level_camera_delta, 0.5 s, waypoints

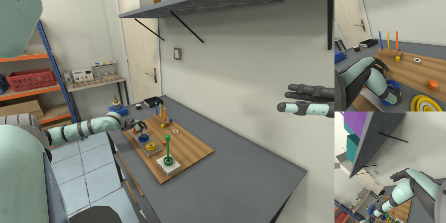R 185 96 210, -74 5 67, 67 6 74, 81, tips 13 -10 103, 18 89 104, 3 90 105. L -132 484 664, 64 77 -6, -9 -1 -100, 35, tips 13 -7 95, 13 -71 95, 5 -37 60. Base. Camera 548, -2 48 88, 100 3 0

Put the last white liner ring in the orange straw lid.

R502501501500500500500 L646526565501486504503t500501500i500498501m500500502 B500500500
